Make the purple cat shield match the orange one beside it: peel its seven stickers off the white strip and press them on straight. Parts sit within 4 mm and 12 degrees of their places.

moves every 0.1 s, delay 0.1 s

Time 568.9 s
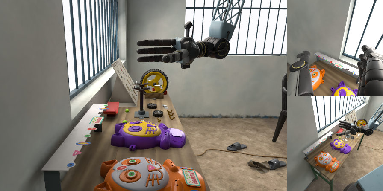C515 R507512438410506456456493589152t500408676i530590678m500590678r470590678e607399466

hold
R500498500
R500495500e500495500
R500489499e500489501
R500484500e499484501
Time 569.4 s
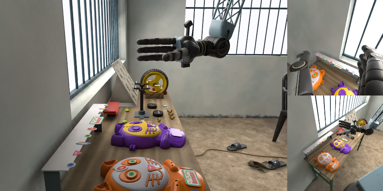C515 R507511438410506456455493589152t500408676i530590678m500590678r470590678e607398465

R500480500e500480500
R500475500e501476497
R500473500e502473495
R500475499e501476497
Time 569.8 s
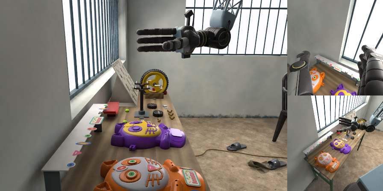C515 R507501439410506456455493589152t500408676i530590678m500590678r470590678e607389465

R500479499e500479500
R500479500e500480501
R500480500e500480502
R500479500e500479501
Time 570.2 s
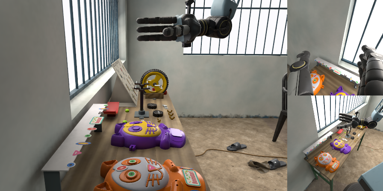C515 R507492438410506456455493589152t500408676i530590678m500590678r470590678e608380464

R500479500e500479500
R500479500e500479500
R501479500e500479500
R500480500e499480501
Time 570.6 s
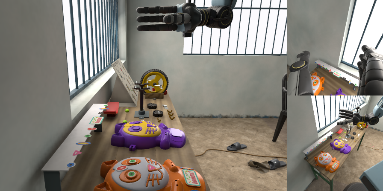C515 R507483438411506456455493589152t500408676i530590678m500590678r470590678e608371464

R500480500e499480501
R500479500e500479501
R500478500e501478500
R500479500e500479500
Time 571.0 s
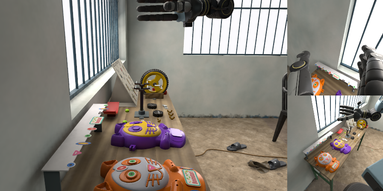C515 R507474438410506456455493589152t500408676i530590678m500590678r470590678e608362464

R500479500e500480500
R500479500e500479500
R500479500e500479500
R500480500e499480501
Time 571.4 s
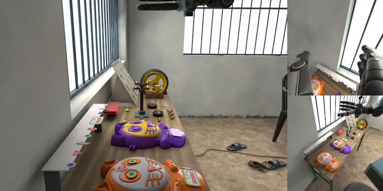C515 R507465438410506456455493589152t500408676i530590678m500590678r470590678e608353464

R500484500e498483504
R500489500e497488505
R500494500e498493503
hold
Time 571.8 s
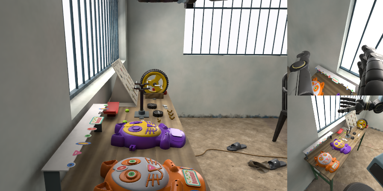C515 R507459438411506456455493589152t500408676i530590678m500590678r470590678e607346466

hold
hold
R500503499502500500500t500503500i500497500m500497500r500497500
R499507498504499500500t500505500i500495500m500495500r500495500
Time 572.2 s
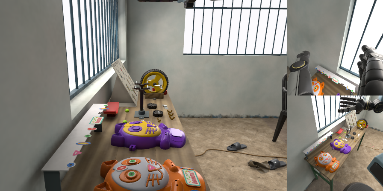C515 R507459438410506456455493589152t500408676i530590678m500590678r470590678e607345466

R498509497505499499500
R498510497505500499500t500504500i500496500m500496500r500496500
R497515495508499499500t500503500i500496500m500496500r500496500
R496522493511498499500t500503500i500496500m500496500r500496500
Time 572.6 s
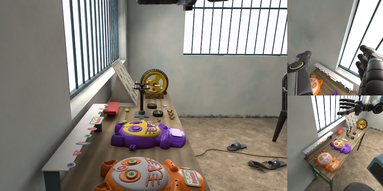C515 R506463437411510456455486588147t500414676i530584679m500584679r470584679e605346466

R494530492515498498500t500503499i500496499m500496499r500496499
R493535490518498497500t500503499i500496499m500496499r500496499
R493536488519498497500t500503500i500496500m500496500r500496500
R493536489519498497500t500503500i500495500m500495500r500495500
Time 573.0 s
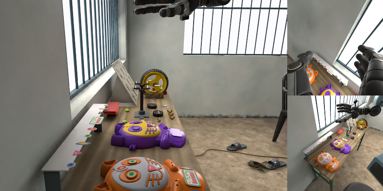C515 R504477433413523457451468581137t500418676i530578678m500578678r470578678e598350466

R493536489519498497500t500504500i500495500m500495500r500495500
R493536489519498497500t500504500i500495500m500495500r500495500
R493537488518498497500t500504500i500495500m500495500r500495500
R493537488519498497500t500503500i500495500m500495500r500495500
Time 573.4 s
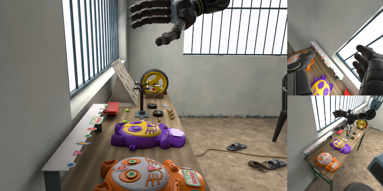C515 R501493429415537462447449568128t500422676i530572678m500572678r470572678e587355464

R493537489519498497500t500504500i500495500m500495500r500495500
R493536488519498497500t500504500i500495500m500495500r500495500
R493536488519498497500t500504499i500495500m500495500r500495500e465515478
R493537488519498497500t500504499i500495500m500495500r500495500e463516475
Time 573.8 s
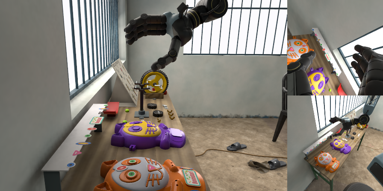C515 R498509424418548470443434550117t500426676i530567678m500567678r470567678e572361457

R493537489519498497500t500504499i500494500m500494500r500494500e460518470
R493535488519498497500t500505500i500494500m500494500r500494500e460519465
R494529490515499498500t500505500i500494500m500494500r500494500e467517469
R496522492512500498500t500505500i500494500m500494500r500494500e475514474
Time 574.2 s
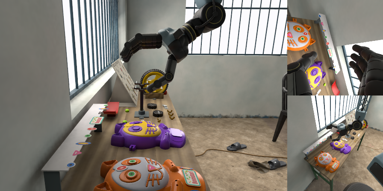C515 R494525419420558481439426529106t500431676i530560678m500560678r470560678e556369447

R497518494510500498500t500505500i500494500m500494500r500494500e477511472
R497519494509499498500t500505500i500495500m500495500r500495500e473511461
R496519494510499499500t500506500i500495500m500495500r500495500e469513449
R495519494510500499500t500506500i500495500m500495500r500495500e470515443
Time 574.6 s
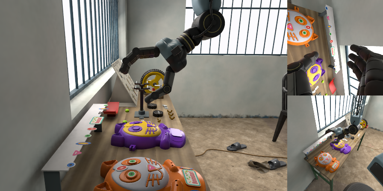C515 R493533417422561488438424517094t500436676i530554678m500554678r470554678e545375434

R496519494510500499500t500506500i500495500m500495500r500495500e472516441
R497518494510499499500t500506500i500495500m500495500r500495500e476517443
R497517494509499499500t500505500i500495500m500495500r500495500e480518448
R497513496507499499500t500505500i500495500m500495500r500495500e487514462
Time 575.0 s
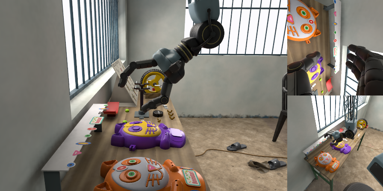C515 R491541415423563495436423505082t500442676i530548678m500548678r470548678e534382412

R498508499t500505500i500495500m500495500r500495500e493509478
R499504500502500500500t500505500i500495500m500495500r500495500
Rt500505500i500495500m500495500r500495500
R500501499501500500500t500505500i500495500m500495500r500495500
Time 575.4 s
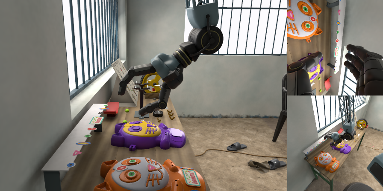C515 R491545414423564498436423500072t500448676i530542678m500542678r470542678e530386401

Rt500505500i500495500m500495500r500495500
Rt500505500i500495500m500495500r500495500
Rt500505500i500495500m500495500r500495500
Rt500505500i500495500m500495500r500495500
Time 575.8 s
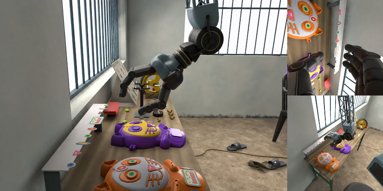C515 R491545414423564498436423500061t500453676i530537678m500537678r470537678e530387400

Rt500505500i500495500m500495500r500495500
Rt500505500i500495500m500495500r500495500
Rt500505500i500495500m500495500r500495500
Rt500505500i500495500m500495500r500495500
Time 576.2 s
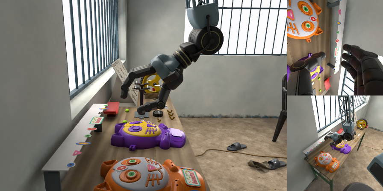C515 R491545414423564498436423500050t500458676i530531678m500531678r470531678e530387400

Rt500505500i500495500m500495500r500495500
Rt500505500i500495500m500495500r500495500
Rt500505500i500495500m500495500r500495500
Rt500505500i500495500m500495500r500495500
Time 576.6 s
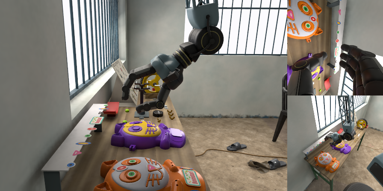C515 R491545414423564498436423500039t500463676i530525678m500525678r470525678e530387400

Rt500505500i500495500m500495500r500495500
Rt500505500i500495500m500495500r500495500
Rt500505500i500495500m500495500r500495500
Rt500504500i500495500m500495500r500495500
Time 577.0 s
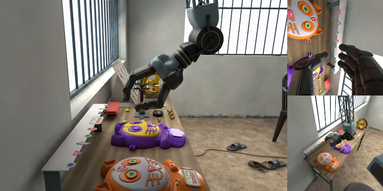C515 R491545414423564498436423500028t500469676i530519678m500519678r470519678e530387400

Rt500504500i500495500m500495500r500495500
Rt500504500i500495500m500495500r500495500
Rt500504500
Rt500504500
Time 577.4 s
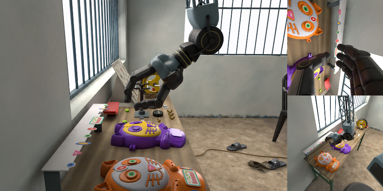C515 R491545414423564498436423500017t500473676i530514678m500514678r470514678e530387400

Rt500504500
Rt500504500
R499501501500500501500t500504500
R497503501499500503500t500504500
R496504500t500504500
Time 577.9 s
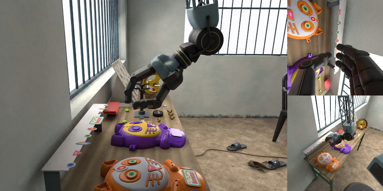C515 R490545414423563498437423500011t500479676i530512678m500512678r470512678e530387401

Rt500504500
R500500500500499501500t500504500
R501500500t500504500
Rt500503499i500498499m500498499r500498499
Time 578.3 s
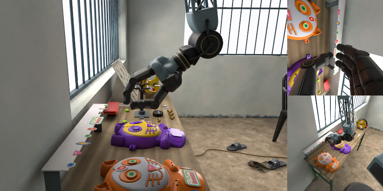C515 R489546414421562497438421500006t500483676i530512678m500512678r470512678e529390402

Rt500502500i500499500m500499500r500499500
Rt500502500
Rt500506498i500497499m500497499r500497499
Rt500499500i500501500m500501500r500501500
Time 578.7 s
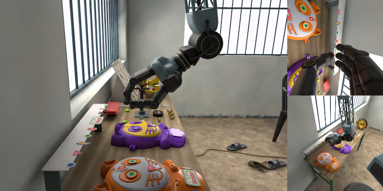C515 R489546414421562497438421500003t500486675i530511678m500511678r470511678e529390402

Rt500499501
Ri500502501m500502501r500502501
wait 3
R500499500e501499497
Re503499497
hold
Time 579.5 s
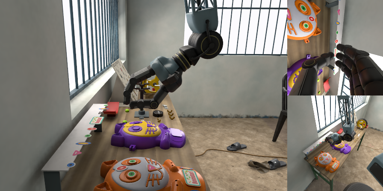C515 R489546414421562497438421500004t500485676i530512678m500512678r470512678e529390401

Re504498499
Re506498499
Re507499499
Re507498499
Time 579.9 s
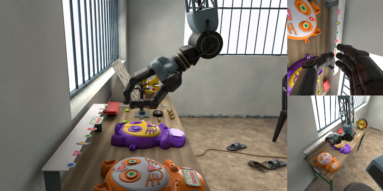C515 R489546414421562497438421500004t500485676i530512678m500512678r470512678e531390401

Re508498498
Re509498498
Re510498499
Re511498499
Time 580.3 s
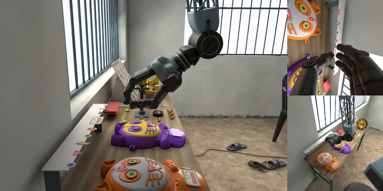C515 R489546414421562497438421500004t500485676i530512678m500512678r470512678e534389400

Re512498498
R500499500e513498498
R500499500e514498498
Re515499498
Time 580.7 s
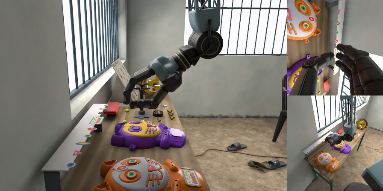C515 R489546414421562497438421500004t500485676i530512678m500512678r470512678e539389399

Re516499498
Re516500498
Re516500498
Re517500498
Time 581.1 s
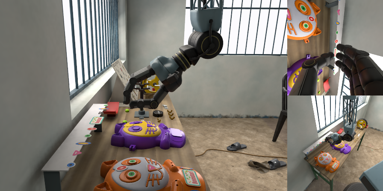C515 R489546414421562497438421500004t500485676i530512678m500512678r470512678e545389398

Re518501498
Re519501498
Re519501498
Re519502498
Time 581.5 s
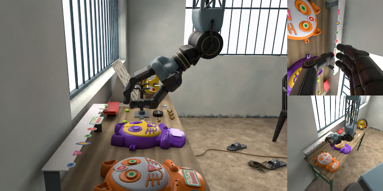C515 R489546414421562497438421500004t500485676i530512678m500512678r470512678e553389398

Re519502499
Re519503499
R499500501e519503499
Re520504499
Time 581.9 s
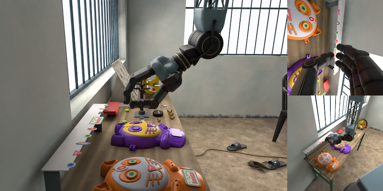C515 R490545414421561497438421500004t500485676i530512678m500512678r470512678e561390397

Re520504499
Re518504499
R500500500e515503499
Re512503499
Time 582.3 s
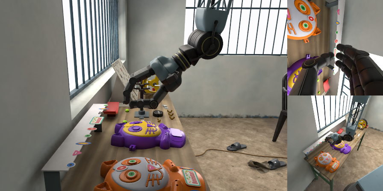C515 R489545414421561497439421500004t500485676i530512678m500512678r470512678e569392396

Re510503499
Re509503499
R500501500
Re505502500
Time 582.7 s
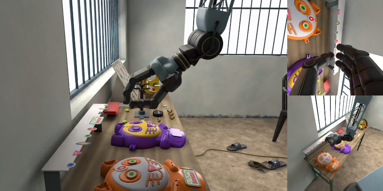C515 R489546414421562497438421500004t500485676i530512678m500512678r470512678e574393396

hold
hold
hold
hold
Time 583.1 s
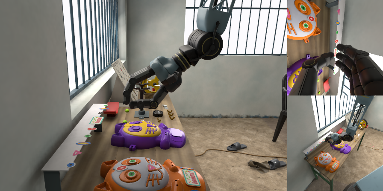C515 R489546414421562497438421500004t500485676i530512678m500512678r470512678e575394396

hold
R494505497501502505500e484511489
R487511495502503510500e467523479
R483515495502502513500e458532481
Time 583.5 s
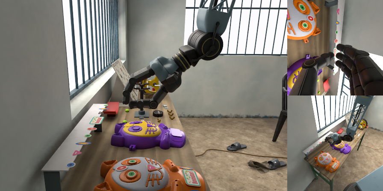C515 R489546414420559498441420501004t500485676i530512678m500512678r470512678e573395395

R482514497501501515500e455539480
R487510500500501512500e463534479
R493506499501500507500e479520485
hold
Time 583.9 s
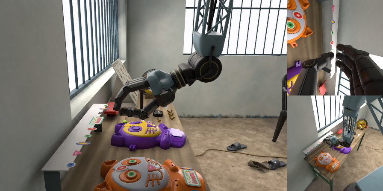C515 R482551413411545500455411500004t500485676i530512678m500512678r470512678e557409386

R501500501500500501500
hold
hold
hold
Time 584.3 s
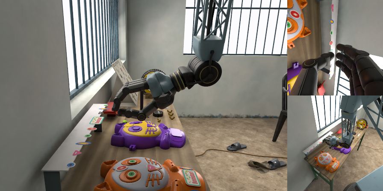C515 R481552413409543501457409500004t500485676i530512678m500512678r470512678e555411385

Re504500499
Re508500499
R500499500e512500499
Re515500500
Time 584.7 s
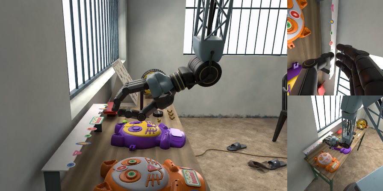C515 R481552413409542501458409500004t500485676i530512678m500512678r470512678e556411385

Re517501500
Re519502500
Re521502500
Re521503500
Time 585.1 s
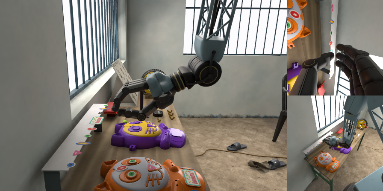C515 R481551413409542501458409500004t500485676i530512678m500512678r470512678e563412385

Re520503500
R500500499e517504500
Re514503500
R500501500e511503501
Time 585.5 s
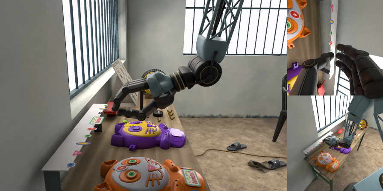C515 R481551412409542500458409500004t500485676i530512678m500512678r470512678e571413385

Re507502501
hold
hold
hold
R499501500500500501500
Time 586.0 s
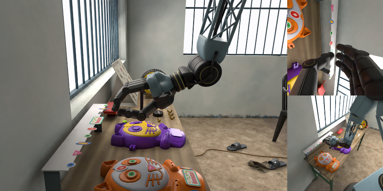C515 R481551412409542500458409500004t500485676i530512678m500512678r470512678e574414385

R497502500500500502500
R496503499500500503500
R496503499500500503500e491506503
R497503499500500503500e492506505
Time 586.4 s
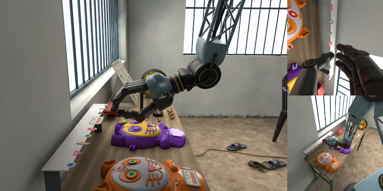C515 R480552412408540501460408500004t500485676i530512678m500512678r470512678e572416385

R497503501500500503500e492506504
R498506501499501502500e487509495
R499512503e479516477
R499514503499502501500e475524461
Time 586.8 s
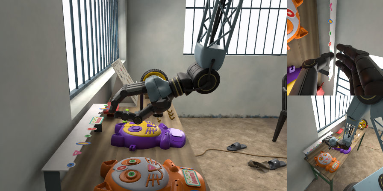C515 R479554412407537501463407500004t500485676i530512678m500512678r470512678e568419385

R498512502499502502500e476528451
R498504502500501503500e480528447
R496497499501500504500e485528444
R494491496502499505500e490529441
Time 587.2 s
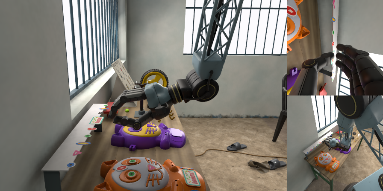C515 R478558413406535501465406502004t500485676i530512678m500512678r470512678e559429367

R495491495502499504500e495522456
R497495497e498511479
R499498501
hold
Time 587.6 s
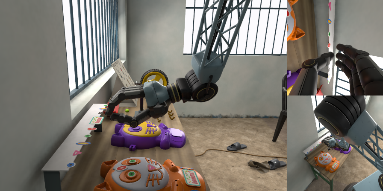C515 R476555412405531500469405500004t500485676i530512678m500512678r470512678e556437350

hold
hold
hold
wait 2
R500497500
